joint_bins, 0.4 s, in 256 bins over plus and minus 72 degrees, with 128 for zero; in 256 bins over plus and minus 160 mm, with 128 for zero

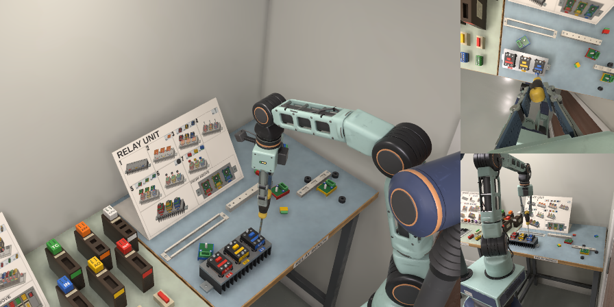R joints -32 12 -24 99 5 73 -27, 454 86 274, -3 -1 -100, 57 -82 -1, 31. Torso joints 366. Base. Camera -337 883 1382, 58 -49 -65, -62 -78 4

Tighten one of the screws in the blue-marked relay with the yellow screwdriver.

136 127 138 129 123 127 52 41 128 128 128 128
